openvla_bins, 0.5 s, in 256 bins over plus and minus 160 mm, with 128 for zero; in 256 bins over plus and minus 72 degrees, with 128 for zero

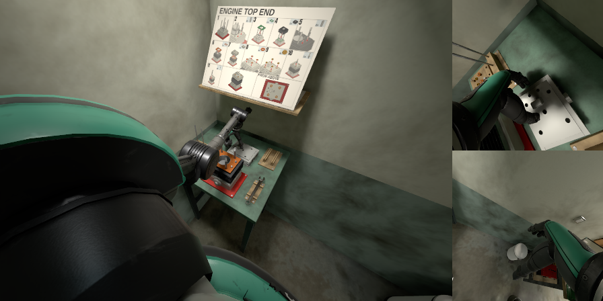R 577 178 26, 1 70 71, 68 -52 51, 96, tips 15 -12 123, 21 106 124, 4 106 125, -13 107 122, -28 104 102. L 50 -25 842, 31 81 50, 74 12 -66, 72, tips 15 -3 124, 23 -90 125, 6 -90 125, -10 -40 66, -21 -39 60. Base. Head 43 45. Camera 641, -1 -70 -71

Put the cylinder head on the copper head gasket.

128 128 128 128 128 128 255 128 128 128 128 128 128 128 128 128 128 128 128 128 128 128 132 130 140 128 128 128 190 128 128 128 128 128 128 128 128 128 128 128 128 128 128 128 128 128 128 128 128
